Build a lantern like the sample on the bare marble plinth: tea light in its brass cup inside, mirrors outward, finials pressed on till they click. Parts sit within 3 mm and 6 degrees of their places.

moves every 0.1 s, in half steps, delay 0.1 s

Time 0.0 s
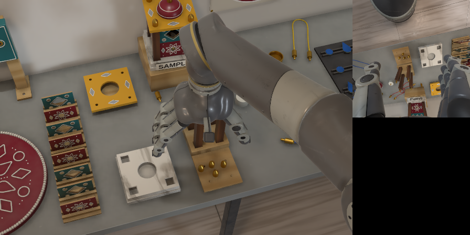C556 R514724388500600500400500498152t500408676i530590678m500590678r470590678e563632306

hold
Ri500503499r500503499
Ri500513494r500513494
Ri500520490r500520490
Ri500528483r500528483
Ri500521485r500521485
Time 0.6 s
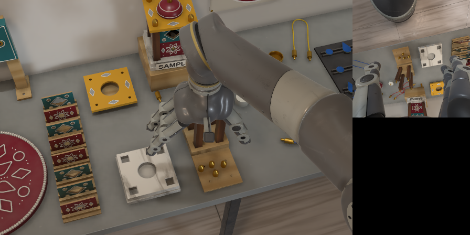C556 R514724388500600500400500498152t500407676i530616665m500590678r470616665e563632306

Ri500511491r500511491
Ri500505496r500505496
Ri500503497r500503497
hold
Ri500505496r500505496 B503500504
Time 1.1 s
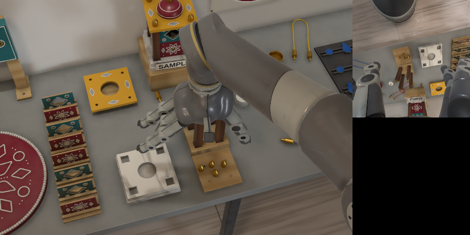C556 R514724388500600500400500498152t500407676i530619662m500590678r470619662e564632306

Ri500507494r500507494 B512500515
B523501530
B534501544
R496502500 B542502553
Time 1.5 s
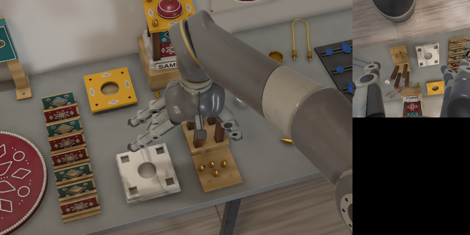C556 R505724391500600500400500492152t500407676i530623659m500590678r470623659e558632314

Ri500502498r500502498 B548503563
R496500499 B553503568
B554503568
B554503569
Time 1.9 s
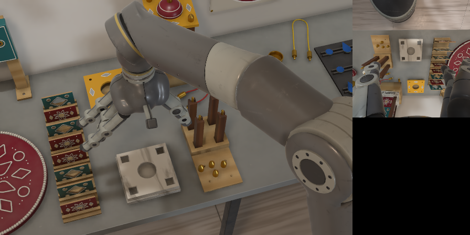C556 R476724396500600500404500472152t500407676i530623659m500590678r470623659e543632331

Ri500503497r500503497 B550503565
B544503557
B536502546
B526501532
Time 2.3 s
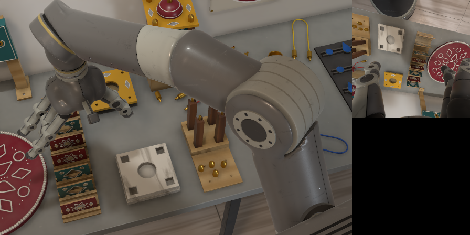C556 R448724395500600500411500454152t500407676i530623659m500590678r470623659e527632344

R504498500 B515501518
R504498500
R504498500
hold
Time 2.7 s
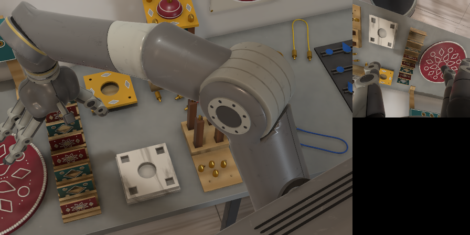C556 R442724394500600500413500450152t500407676i530622659m500590678r470622659e525632346

hold
R513504510t500502500i500502498m500498500r500502498
R531508522t500511500m500489500
R554514543t500512500m500488500
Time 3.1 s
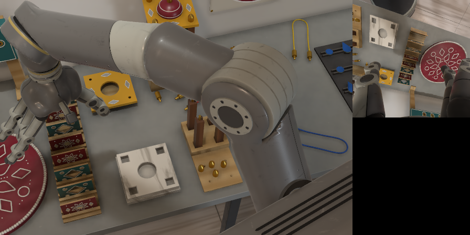C556 R445725397500600500413500450151t500411677i530622660m500586679r470622660e526632346

R574522559t500510499m500489499
R587526569500498500500t500508499m500490499
R594526573t500507500m500489500
R595526576500498500500t500507500m500488500
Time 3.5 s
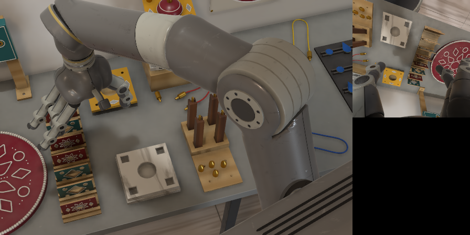C556 R461730409500600500414500449127t500422676i530621660m500572678r470621660e532630348

R594528577500498500500t500507500m500488500
R592528576500498500500t500507500m500488500
R592528576500498500500t500508499m500488500
R592528576500498500500t500508499m500488500
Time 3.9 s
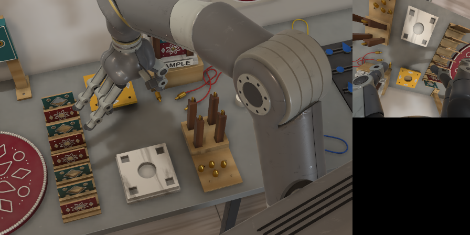C556 R482736427499600499415499448104t500430676i530621660m500558678r470621660e537631354

R594528577500498500500t500509500m500488500
R594526577500496500500t500509500m500488500
R593526575t500510500m500489500
R594528573503496499500t500510500m500495500
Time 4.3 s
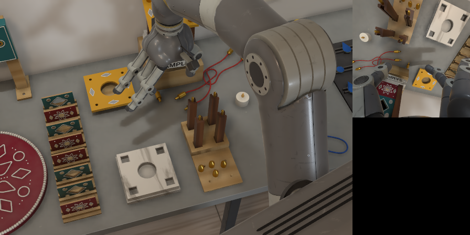C556 R502742444499600498416498446080t500440676i530621660m500543678r470621660e541635363

R597528572502494501500t500510500m500496500
R599526569500496500500t500511500
R601528565500496500500t500512500
R600530562502496501500t500502500m500496500
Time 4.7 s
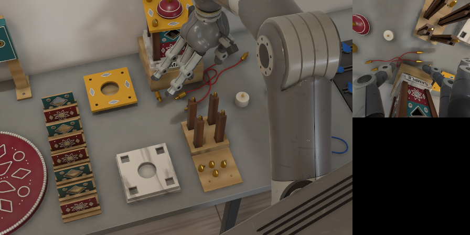C556 R524748460499600498418498443063t500452676i530621660m500538678r470621660e547641374

R604530560502496501500t500507499i500501499m500485497r500501499
R605530558500496500500t500501500i500503497m500499500r500503497
R605530558500496500500t500510499i500501499m500492498r500501499
R603532557503496499500t500503500i500505496m500508501r500505496
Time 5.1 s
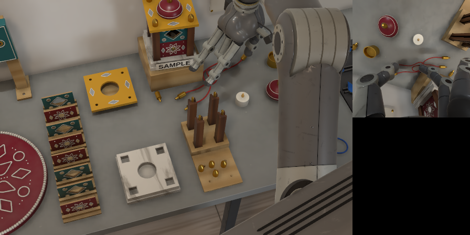C556 R550756475498600497420497439050t500458676i530620661m500531677r470620661e556650385

R602532554
R590528548500498500500i500504496r500504496
R575524539
R551518527
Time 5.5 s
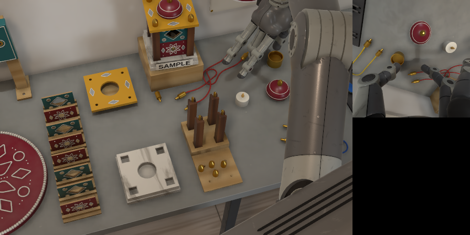C556 R570763486497600497422496438053t500461676i530624657m500537678r470624657e565661395

R530510515503500499500
R513504505
R503500502
hold
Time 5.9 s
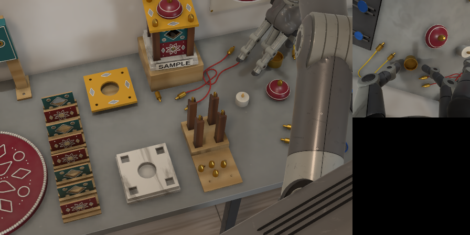C556 R574764488497600498422497438053t500461676i530625657m500537678r470625657e567663396

hold
R496500502
R493502505
R492510507
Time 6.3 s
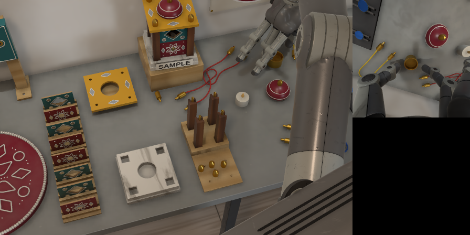C556 R574764489498600498422497438053t500461676i530625657m500537678r470625657e566664397

R495514504
R497516501
R497514501
R499518502
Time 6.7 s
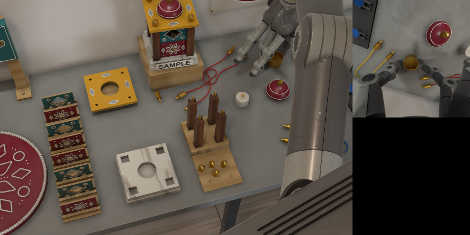C556 R573767489498600498422497438053t500461676i530625657m500537678r470625657e566665398

R500520500
R501518498
R500510500t500504500m500496500
R500506500
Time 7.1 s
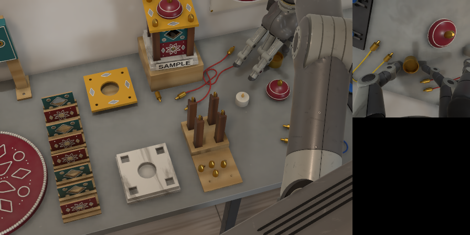C556 R573771489498600498422497438052t500461676i530625657m500537678r470625657e567667399

R500506500t500504500m500496500
Rt500504500m500496500
Rt500504500m500496500
Rt500504500m500496500
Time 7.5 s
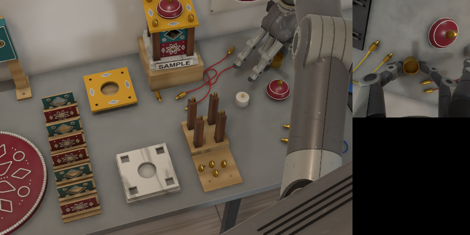C556 R573772489498600498422497438042t500466676i530625657m500531678r470625657e567667399

Rt500504499i500499501m500494499r500499501
R500496500t500512497i500494505m500482495r500494505
R497484498t500519494i500493506m500471489r500493506
R490466494t500519494i500492506r500492506
R464452479i500492506m500473491r500492506
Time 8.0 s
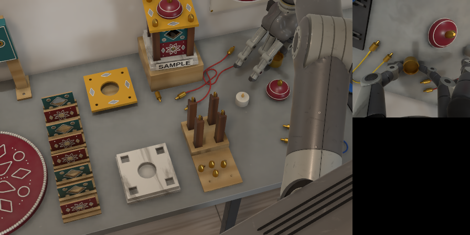C556 R572768489498600498422497438037t500468675i530618662m500528677r470618662e566665398

R433446464t500517495i500492506m500476492r500492506e461446464
R409450450t500516496i500492505m500477493r500492505
R397458443t500515496i500492505m500478493r500492505
R393466438t500514496i500492505m500479493r500492505
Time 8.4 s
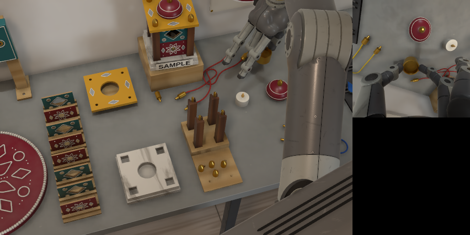C556 R556759480498600499422497438037t500468675i530609668m500529678r470609668e557652388

R391474437t500513497i500492505m500480494r500492505
R389478436t500512497i500492504m500481494r500492504
R389480436i500492504r500492504
R390484434t500512497i500494503m500482495r500494503
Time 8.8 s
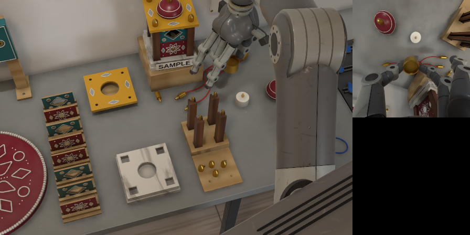C556 R532753466498600499422498438038t500468675i530599674m500529678r470599674e548643377

R392488431t500511497m500483495
R396490428500498500500
R398494425
R402500418497496501500m500484495
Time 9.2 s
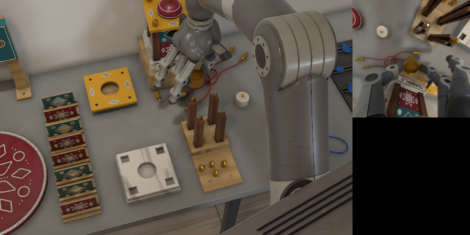C556 R508751450498600499422498437038t500468675i530595676m500529678r470595676e541637367

R414508409497496501500
R440518396499494502500
R463526384500492500500
R478530379500492500500
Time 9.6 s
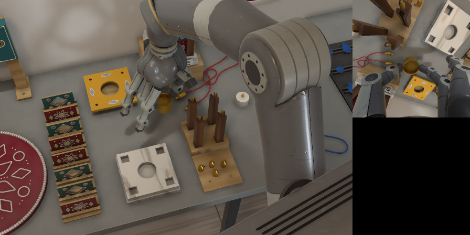C556 R492754428498600499424498435038t500468675i530595676m500529678r470595676e538632356

R483530382497490501500
R480526394497490501500
R476522414499494502500
R478518441499494502500
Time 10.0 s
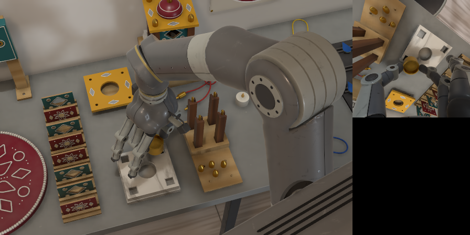C556 R487760403498600499429498430038t500468675i530595676m500529678r470595676e539628346

R487512467498496499500
R494508487
hold
hold
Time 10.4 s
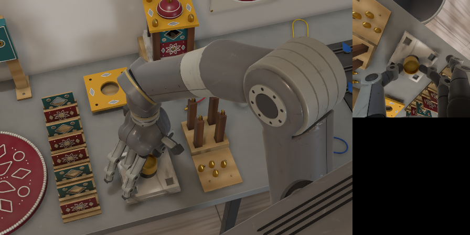C556 R485763397499600498430498428038t500468675i530595676m500529678r470595676e538628346

hold
hold
R497506498497500501500
R495512497
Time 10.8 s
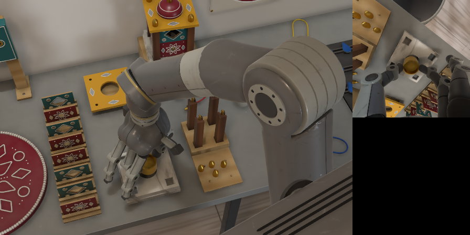C556 R485763397498600498430497428038t500468675i530595676m500529678r470595676e538629346

R498516499498500499500
R501516498
R500516500
R500512500
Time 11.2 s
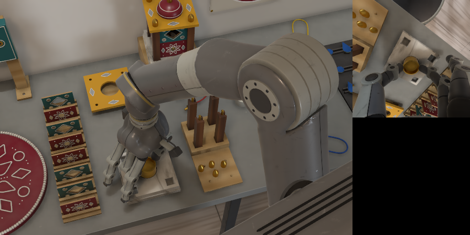C556 R484767396499600496430497428038t500468675i530595676m500529678r470595676e536630349

R500506500
hold
hold
R500502500t500508498m500488497
R500504500t500503499m500496499
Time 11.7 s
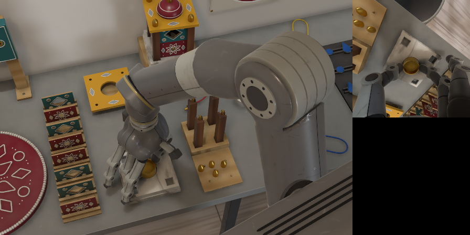C556 R484768396499600496430497428038t500468675i530595676m500529678r470595676e536630350

Rt500499500m500501500
Rt500498500m500502500
Rt500496500m500502500
Rt500495500m500503500
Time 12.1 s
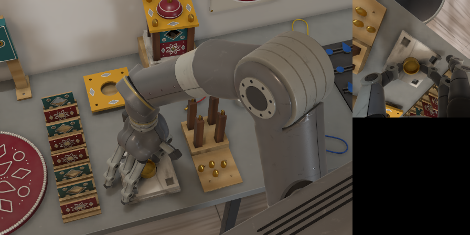C556 R484768396499600497430497428042t500467675i530595676m500532678r470595676e536630350

Rt500492501i500514492m500505500r500514492
Rt500492501i500517491r500517491
Rt500492501i500520488r500520488
R500498500t500493501i500516489r500516489
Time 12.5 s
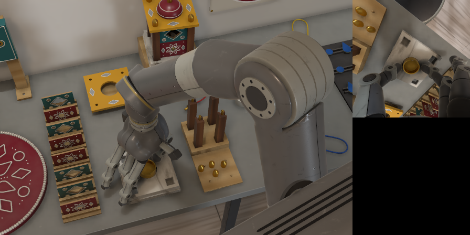C556 R484768396499600497430497428052t500461676i530611667m500537678r470611667e536630350

R502484501i500512490r500512490
R505464503t500503500i500508493m500496500r500508493
R521438516500508500500
R539420536500516500500t500505500m500497500
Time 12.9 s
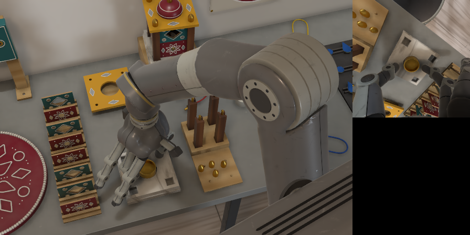C556 R486760398499600497429497430052t500460676i530624658m500535678r470623658e539628345

R551412555500528500500t500501500
R558412568500538500500t500505499i500498502m500493499r500498502
R561420579500544500500t500503500i500501500m500499500r500501500
R564430585501548498500t500505499i500499501m500495499r500499501
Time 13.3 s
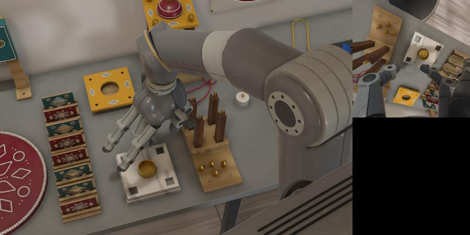C556 R496743410497600498415496447045t500463676i530624658m500531678r470624658e545626339

R575450590499546497500t500501500i500501499m500503500r500501499
R585472588498542499500
R592498588500534500500i500504497r500504497
R596518581501528498500
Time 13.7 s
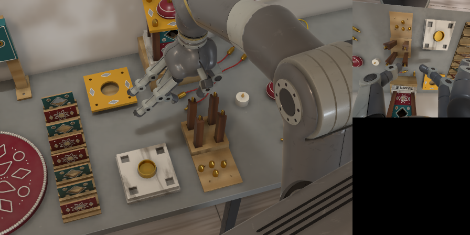C556 R516734432496600498402496481045t500465676i530623659m500533678r470623659e547627346

R596538574501522498500i500502498r500502498
R595554567503516499500
R591568559503512499500
R581578551503510499500
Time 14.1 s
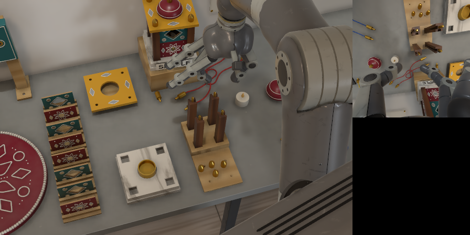C556 R534743446496600499400496494045t500465676i530625656m500533678r470625656e550632360

R561584538503506499500
R540578523
R520558509
R508538502
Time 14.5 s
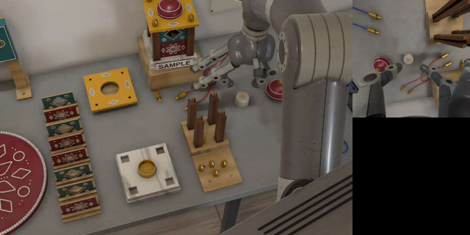C556 R546760453497600499400497497045t500465676i530625657m500533678r470625657e552638371

R500518500
hold
R500500500500502500500
hold
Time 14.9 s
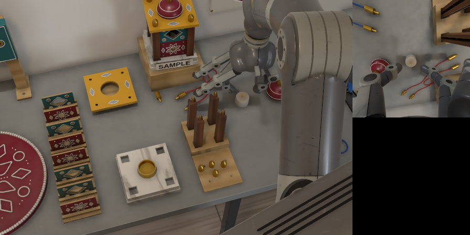C556 R547764453497600500400497497045t500465676i530625657m500533678r470625657e552639372

hold
R497516501
R497530501
R499534502
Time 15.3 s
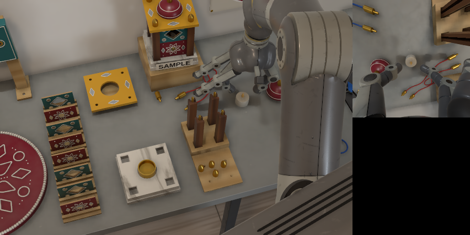C556 R547766453497600500400497498045t500465676i530625657m500533678r470625657e552640374

R500528500
R501520498
R500512500t500504500m500497500e493504505
R500508500t500505500m500496500
